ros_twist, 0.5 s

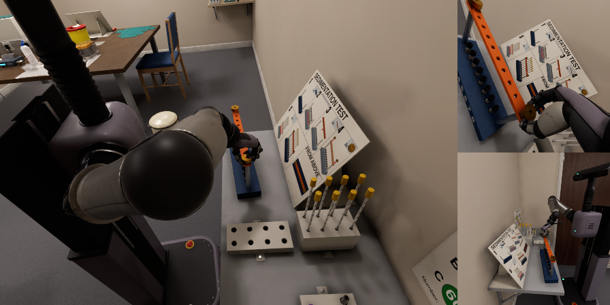R 384 3 971, 0 -1 -100, 96 29 0, 24, tips 13 23 104, 20 60 105, 5 59 105, -8 34 54. Base. Camera 310 -466 1437, 4 74 -67, 99 -14 -9

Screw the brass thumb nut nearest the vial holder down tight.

twist: {linear: {x: -0.002, y: 0.000, z: -0.002}, angular: {x: -0.01, y: -0.02, z: -1.31}}
gripper: {position: 0.008}
thumb: {thumb_x: -0.001, thumb_y: 0.006, thumb_z: -0.001}
index: {index_x: 0.001, index_y: -0.006, index_z: 0.000}
middle: {middle_x: 0.000, middle_y: -0.004, middle_z: 0.002}
ring: {ring_x: 0.000, ring_y: 0.000, ring_z: -0.003}
cmd_vel: {linear: {x: 0.000, y: 0.000}, angular: {z: 0.000}}
